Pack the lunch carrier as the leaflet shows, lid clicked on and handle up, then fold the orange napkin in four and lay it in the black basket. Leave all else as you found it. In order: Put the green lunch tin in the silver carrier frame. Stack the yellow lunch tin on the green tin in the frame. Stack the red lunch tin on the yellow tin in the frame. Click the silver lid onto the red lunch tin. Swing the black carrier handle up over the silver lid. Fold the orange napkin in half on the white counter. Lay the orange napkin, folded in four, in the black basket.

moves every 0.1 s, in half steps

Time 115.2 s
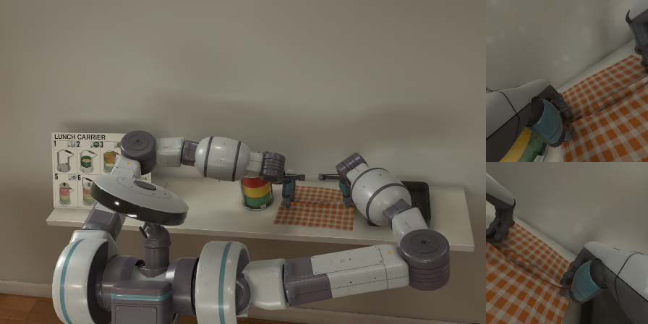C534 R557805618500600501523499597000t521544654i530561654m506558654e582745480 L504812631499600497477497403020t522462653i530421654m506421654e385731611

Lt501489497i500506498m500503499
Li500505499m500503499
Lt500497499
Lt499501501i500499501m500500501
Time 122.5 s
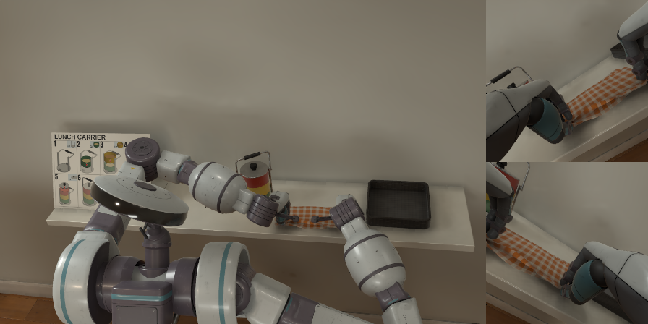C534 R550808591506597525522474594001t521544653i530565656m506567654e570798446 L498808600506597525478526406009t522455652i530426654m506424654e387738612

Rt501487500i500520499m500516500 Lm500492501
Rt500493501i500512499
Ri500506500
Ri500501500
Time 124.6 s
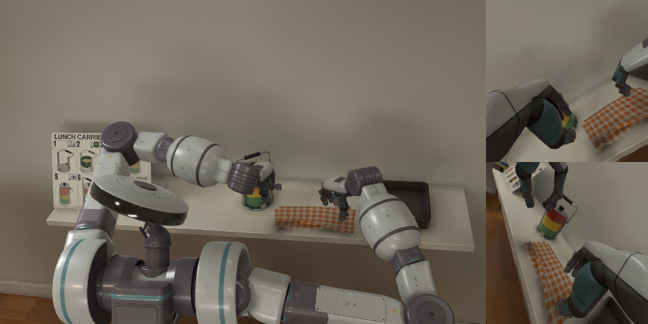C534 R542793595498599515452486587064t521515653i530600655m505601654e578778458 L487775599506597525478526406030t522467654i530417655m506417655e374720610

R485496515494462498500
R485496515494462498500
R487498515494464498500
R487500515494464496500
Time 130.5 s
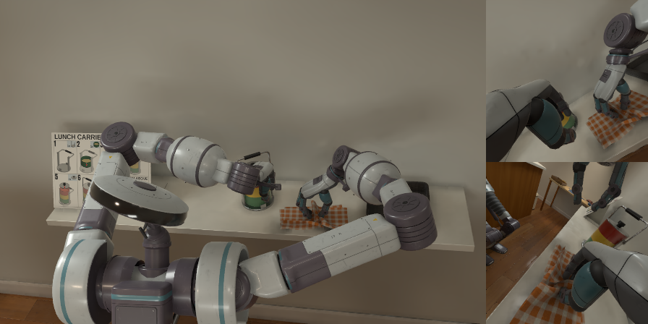C534 R526810610500600500402500521021t522538651i530578653m506581653e578733502 L487775599506597525478526406030t522467654i530417655m506417655e374720610

Ri500497500
Rt500504500i500496500m500497500
Rt500504500i500496500m500497500
hold
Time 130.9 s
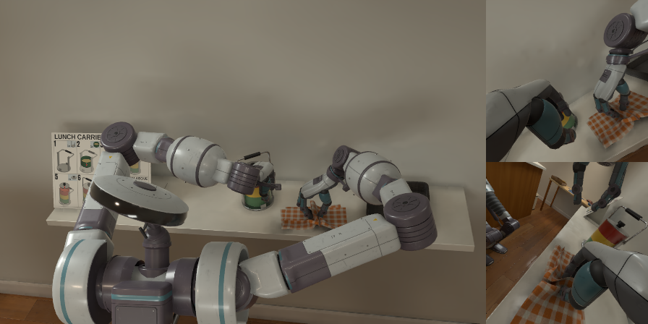C534 R526810610500600500402500521013t522542651i530574653m506577653e578733502 L487775599506597525478526406030t522467654i530417655m506417655e374720610

Rt501504500i500497500m500497500
Ri500497500m500497500
Rt500503500i500497500m500497500
Rt500503499i500497499m500497499
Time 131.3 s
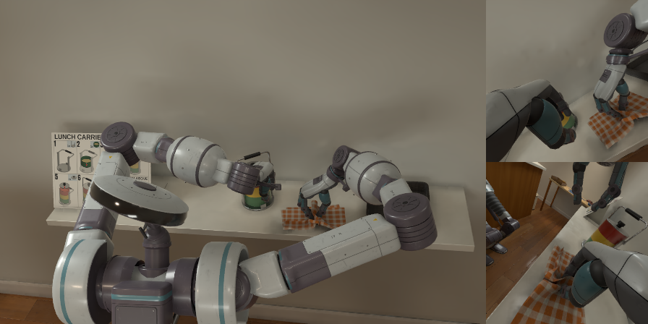C534 R526810610500600500402499521005t522546651i530570653m506574653e578733502 L487775599506597525478526406030t522467654i530417655m506417655e374720610

Rt500503499i500497499m500497499
Rt500503499m500497500
Ri500498500
hold
Rt500503500i500498500
Ri500497500m500499500
hold
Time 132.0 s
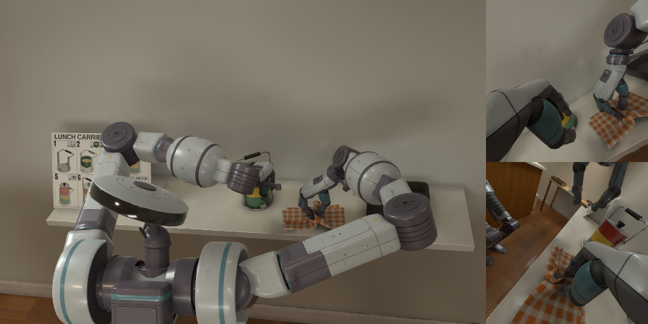C534 R526810610499600500402499521001t522548651i530568653m506571653e578733502 L487775599506597525478526406030t522467654i530417655m506417655e374720610

Rt500504499i500497499m500498500
Rt500505499i500496499m500497500
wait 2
Rt500506498i499495499m500497499
hold
R502500500
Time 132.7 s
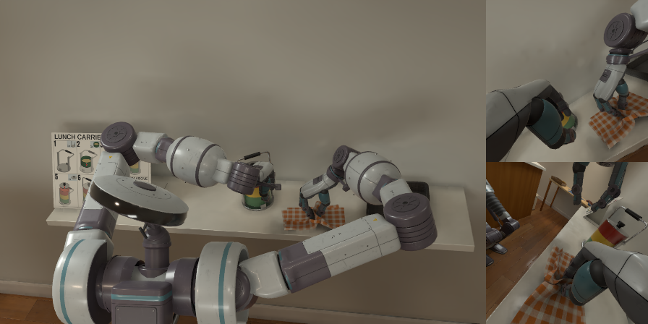C534 R526810610499600500402499521000t522547652i529567654m506568653e578733502 L487775599506597525478526406030t522467654i530417655m506417655e374720610

R502488500
R502476500i500495498
R500472500
R500476500
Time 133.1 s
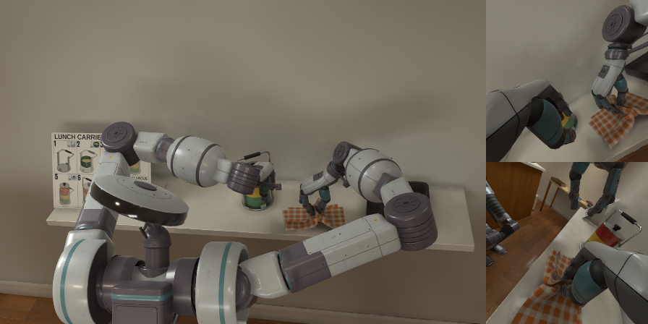C534 R527806610499600500402499521000t522548651i529567654m506567653e578732501 L487775599506597525478526406030t522467654i530417655m506417655e374720610

hold
R500498500
hold
hold
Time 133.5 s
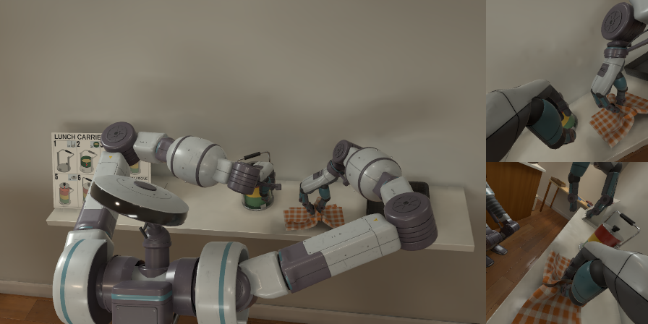C534 R527805610499600500402499521000t522548651i529567654m506567653e578732501 L487775599506597525478526406030t522467654i530417655m506417655e374720610

R500478500
R500454500
R500430500
R500416500
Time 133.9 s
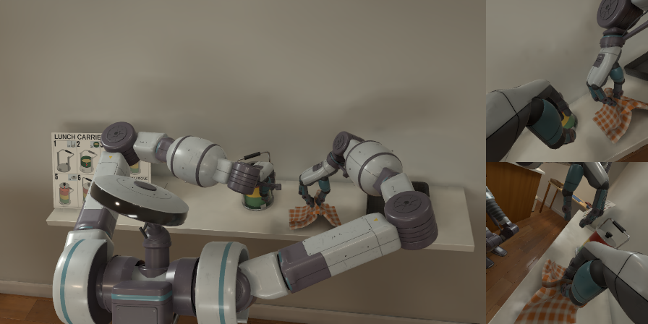C534 R527794610499600501402499521000t522548651i529567654m506567653e578730500 L487775599506597525478526406030t522467654i530417655m506417655e374720610

R502408502
R510410505
R537426512
R567446522498502500500
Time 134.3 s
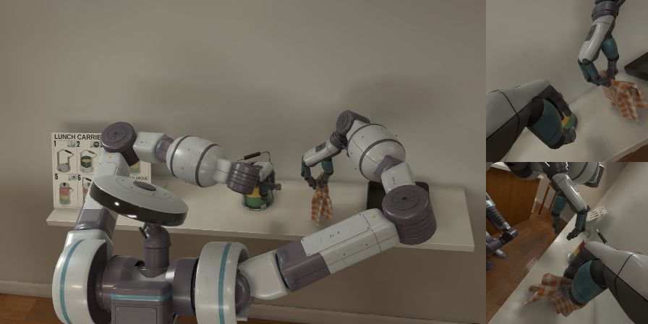C534 R532776611499600501402499521000t522548651i529567654m506567653e576725500 L487775599506597525478526406030t522467654i530417655m506417655e374720610

R590474529498504500500
R602494534
R602502534500504498500
R592502531
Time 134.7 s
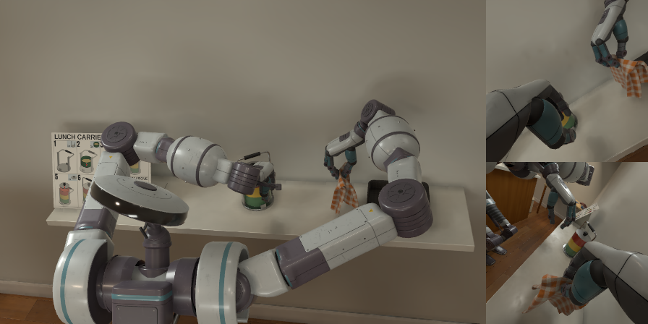C534 R553774618499600500403499523000t522548651i529567654m506567653e575723504 L487775599506597525478526406030t522467654i530417655m506417655e374720610

R569502522
R545502515
R522502507
hold
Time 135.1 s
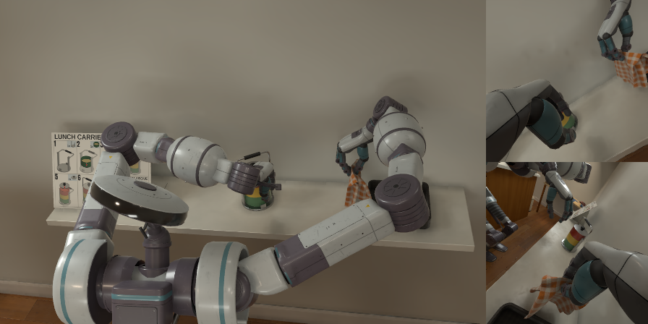C534 R561774621499600500403499523000t522548651i529567654m506567653e574723509 L487775599506597525478526406030t522467654i530417655m506417655e374720610

R500500500
hold
hold
hold
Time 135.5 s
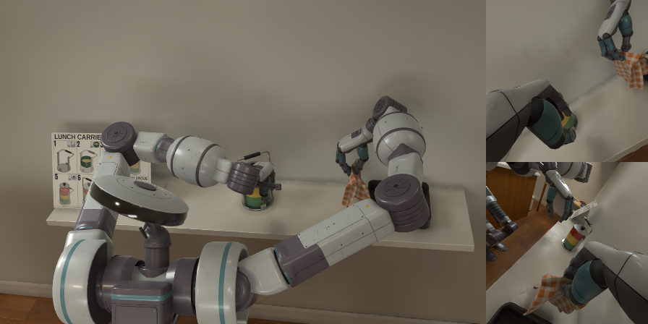C534 R561774621500600500403500524000t522548651i529567654m506567653e574722509 L487775599506597525478526406030t522467654i530417655m506417655e374720610

hold
hold
hold
hold
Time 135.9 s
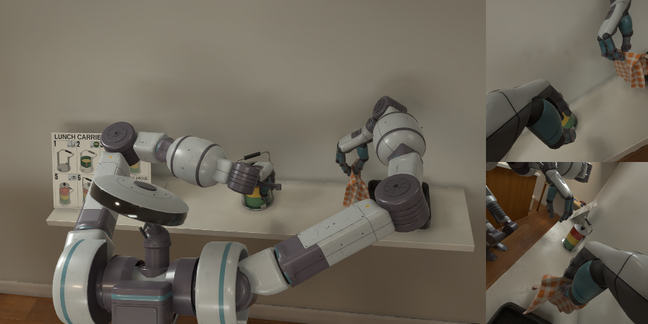C534 R561774621500600500403500524000t522548651i529567654m506567653e574722509 L487775599506597525478526406030t522467654i530417655m506417655e374720610

hold
hold
hold
hold
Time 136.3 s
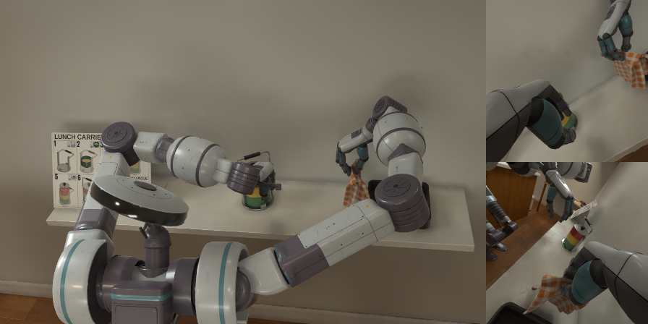C534 R561774621500600500403500524000t522548651i529567654m506567653e574722509 L487775599506597525478526406030t522467654i530417655m506417655e374720610

hold
hold
hold
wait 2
R482500505
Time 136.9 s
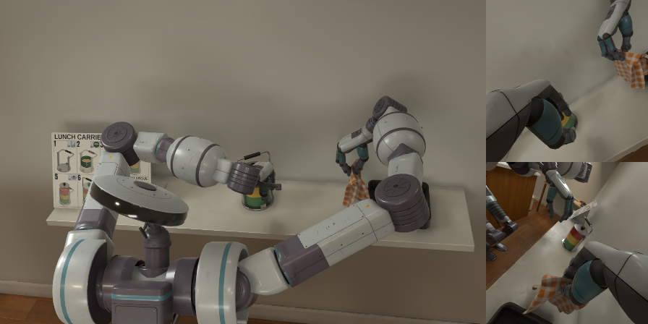C534 R560774621500600500403500524000t522548651i529567654m506567653e574722509 L487775599506597525478526406030t522467654i530417655m506417655e374720610

R463502512
R461514512
R473528508
R504532500
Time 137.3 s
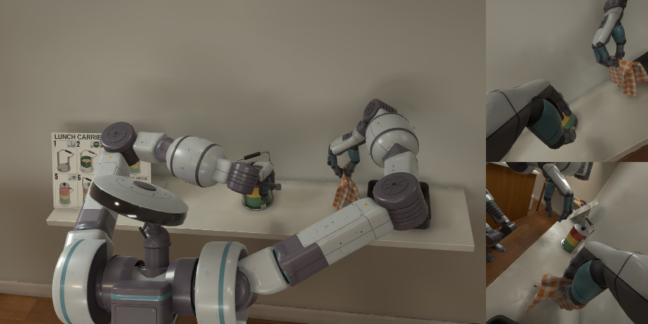C534 R554777623500600500403500523000t522548651i529567654m506567653e573722510 L487775599506597525478526406030t522467654i530417655m506417655e374720610

R535528492
R555518485
R561510484
R563508484500500502500
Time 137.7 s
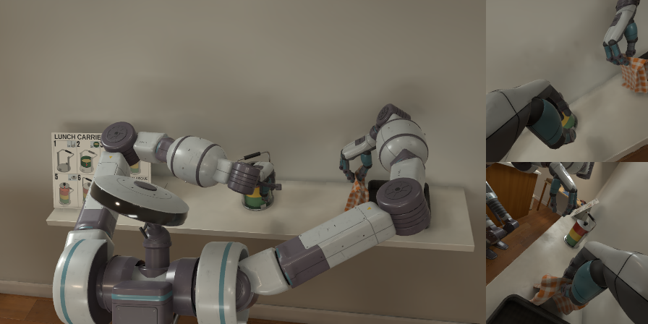C534 R565782620500600501403499524000t522548651i529567654m506567653e575725509 L487775599506597525478526406030t522467654i530417655m506417655e374720610

R561512486
R561518486500500502500
R561520486500500504500
R561522484500502504500
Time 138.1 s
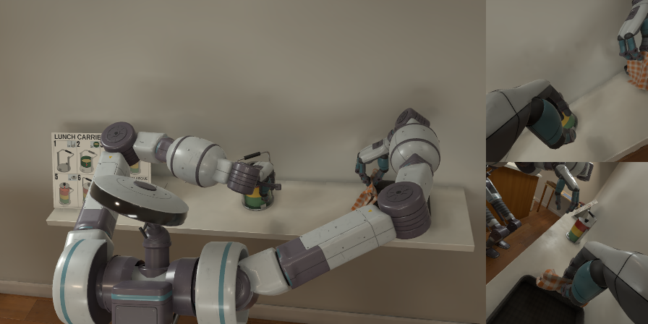C534 R578785617496600501403496524000t522548651i529567654m506567653e576729509 L487775599506597525478526406030t522467654i530417655m506417655e374720610

R559522485502502504500
R557526485502500504500
R553528487
R549530489500500502500
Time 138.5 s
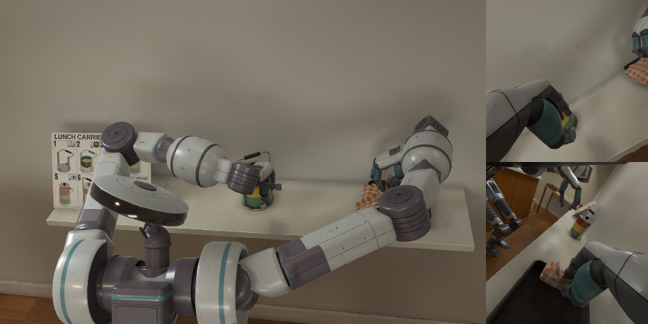C534 R590791614493600502403493524000t522548651i529567654m506567653e576732510 L487775599506597525478526406030t522467654i530417655m506417655e374720610

R547532489
R543536488
R541538490
R539538490
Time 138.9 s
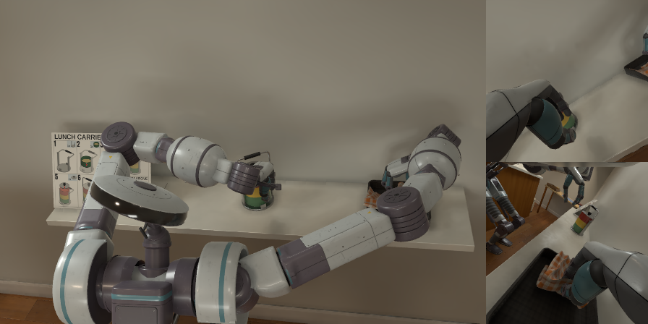C534 R599799612493600502403492524000t522548651i529567654m506567653e576735513 L487775599506597525478526406030t522467654i530417655m506417655e374720610

R539536490
R539532490
R537528490
R533520492
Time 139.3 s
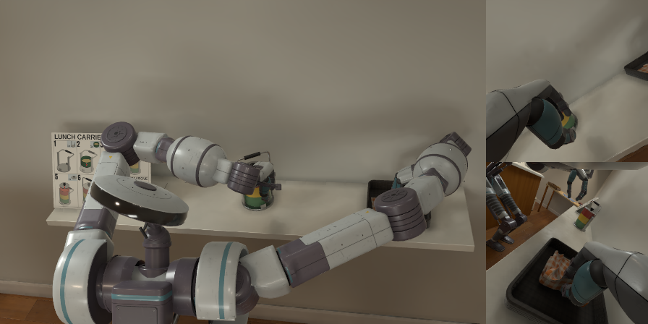C534 R607805610493600502403492524000t522548651i529567654m506567653e575739517 L487775599506597525478526406030t522467654i530417655m506417655e374720610

R526512494
R514504497
R504502498
hold
hold
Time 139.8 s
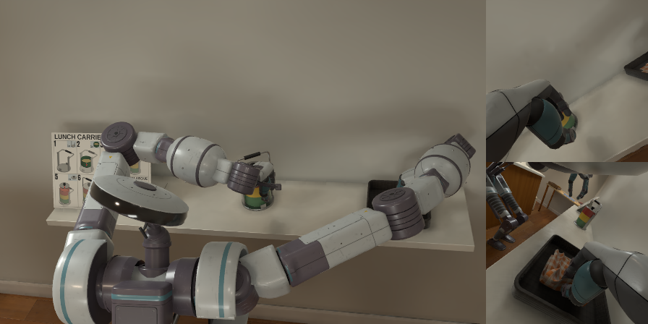C534 R610806609493600502403493524000t522548651i529567654m506567653e575740519 L487775599506597525478526406030t522467654i530417655m506417655e374720610

Rt501505499i500497499m499500500
Rt500498500i500504500m499506500
Rt500490501i500511501m500512501
Rt500487502i500513501m500513501
hold
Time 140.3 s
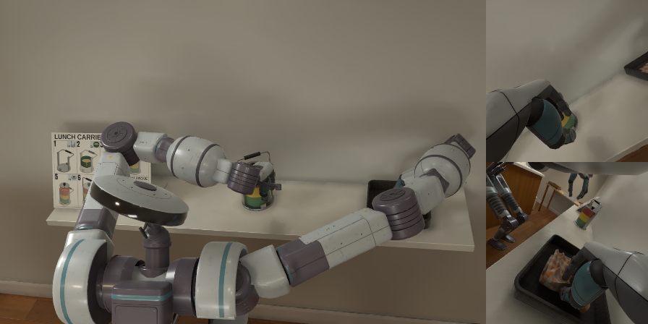C534 R610806609493600502403493524020t522538653i529578654m506579654e575740519 L487775599506597525478526406030t522467654i530417655m506417655e374720610

hold
hold
hold
R502490500
R502474500
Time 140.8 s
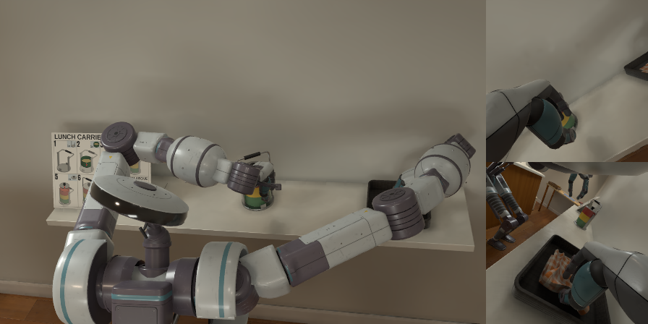C534 R610806609493600502403493524025t522535653i529581655m506581654e575740519 L487775599506597525478526406030t522467654i530417655m506417655e374720610

R500458500
R500448500
R496440506500504500500
R489436513498512498500
